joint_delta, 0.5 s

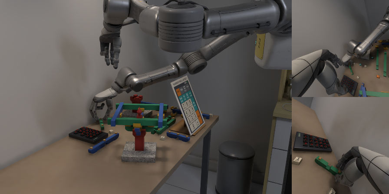R joints 51 8 -52 52 28 -38 25, 796 30 811, 12 7 -99, 86 49 14, 21, tips 15 31 134, 26 68 136, 7 69 135, -11 43 72. L joints 62 62 -51 111 81 -62 9, 661 183 1103, 0 1 -100, -62 79 1, 67, tips 12 -9 134, 26 -92 135, 7 -92 135, -11 -43 71. Torso joints 795. Base. Camera 266 1170 1288, 25 -92 -29, -97 -26 0

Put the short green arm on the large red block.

R499494498483499514497479t501506501i500491500m500490500r500501499 L500500500500500500500501t500500500i500500500m500500500r500500500 B500500500
